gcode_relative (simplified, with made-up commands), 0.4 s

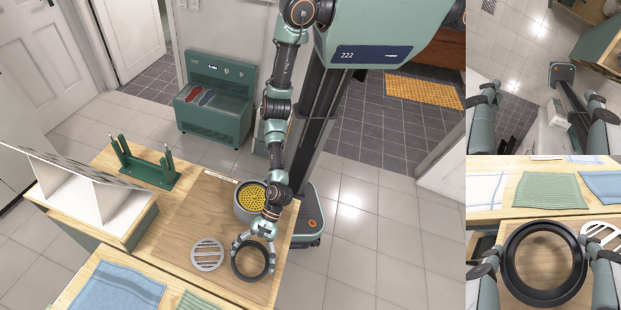R 570 -359 68, 65 -38 -66, -45 -89 7, 123, tips 0 -73 146, 12 62 149, -12 72 146. L 315 327 536, 0 0 -100, 0 -100 0, 126, tips 0 75 145, 12 -74 147, -12 -74 147. Camera 845 -447 915, -65 3 -76, 2 100 2

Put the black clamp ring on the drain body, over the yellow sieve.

T1 G91 G1 X-56.0 Y5.5 Z65.3 A-0.2 B-0.1 C3.6 S108.2
T2 G91 G1 X-0.4 Y0.0 Z0.1
